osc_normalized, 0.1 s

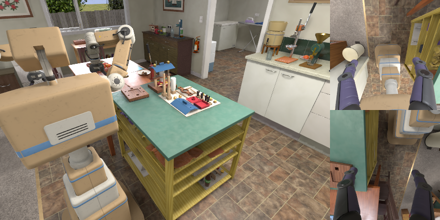R 294 -286 274, 0 0 -100, 0 100 0, 126, tips 0 -74 146, 0 74 147. L 407 41 264, 0 0 -100, 0 -100 0, 126, tips 0 75 146, 0 -74 147. Base. Camera -866 54 768, 67 -51 -53, -62 -79 -2

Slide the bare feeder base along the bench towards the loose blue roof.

[0.001, 0.002, 0.000, 0.000, 0.000, 0.000, -1.00, 0.000, 0.000, 0.000, 0.000, 0.000, 0.000, 0.001, 0.002, 0.000, 0.000, 0.000, 0.000, -1.00, 0.000, 0.000, 0.000, 0.000, 0.000, 0.000, 0.054, -0.008, -0.009]
